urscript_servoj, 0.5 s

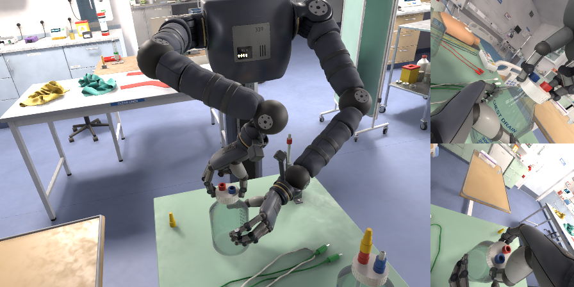R joints 91 15 -112 71 90 -106 165, 555 -167 173, -2 1 -100, -35 -94 -1, 51, tips 17 13 124, 24 79 125, 7 79 126, -10 42 56, -22 42 51. L joints 48 12 -89 65 72 12 63, 558 -158 80, -7 -96 -27, -100 7 -1, 94, tips 15 10 124, 21 -99 125, 4 -99 125, -13 -97 122, -27 -92 108. Torso joints 771. Base. Camera 1173 -233 652, -87 7 -48, 12 99 -8
servoj([1.5930, 0.2627, -1.9489, 1.2419, 1.5703, -1.8486, 2.8739]) # right
rq_move(119) # right
set_thumb([0.017, 0.013, 0.124]) # right
set_index([0.024, 0.079, 0.125]) # right
set_middle([0.007, 0.079, 0.126]) # right
set_ring([-0.010, 0.042, 0.056]) # right
set_little([-0.022, 0.042, 0.051]) # right
servoj([0.8372, 0.2113, -1.5598, 1.1261, 1.2637, 0.2134, 1.1075]) # left
rq_move(5) # left
set_thumb([0.015, 0.010, 0.124]) # left
set_index([0.021, -0.099, 0.125]) # left
set_middle([0.004, -0.099, 0.125]) # left
set_ring([-0.013, -0.097, 0.122]) # left
set_little([-0.027, -0.092, 0.108]) # left
set_torso([0.771])
set_base([0.000, 0.000, 0.0000])

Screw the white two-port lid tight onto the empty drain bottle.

servoj([1.6540, 0.3015, -2.0189, 1.4463, 1.4238, -1.7431, 2.6898]) # right
rq_move(102) # right
set_thumb([0.017, 0.009, 0.124]) # right
set_index([0.024, 0.083, 0.125]) # right
set_middle([0.007, 0.083, 0.126]) # right
set_little([-0.021, 0.041, 0.052]) # right
servoj([0.8342, 0.2123, -1.5528, 1.1292, 1.2677, 0.2084, 1.1013]) # left
rq_move(44) # left
set_thumb([0.015, -0.012, 0.128]) # left
set_index([0.020, -0.086, 0.127]) # left
set_middle([0.004, -0.089, 0.125]) # left
set_ring([-0.013, -0.092, 0.122]) # left
set_little([-0.027, -0.094, 0.108]) # left
set_base([0.000, 0.000, 0.0007])
